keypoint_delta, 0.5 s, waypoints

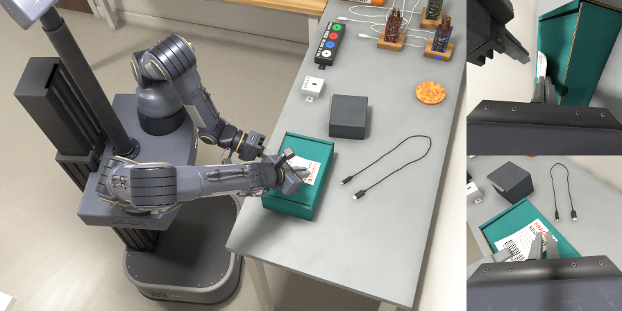R 28 1233 722, 62 67 41, 55 0 -83, 6. L -34 1257 779, 87 35 -34, -33 94 13, 0. Base. Camera 2178, -12 83 54, 99 14 0

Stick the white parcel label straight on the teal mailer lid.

R518532524499501504504501497 L499506501501500500503492499 B500500500
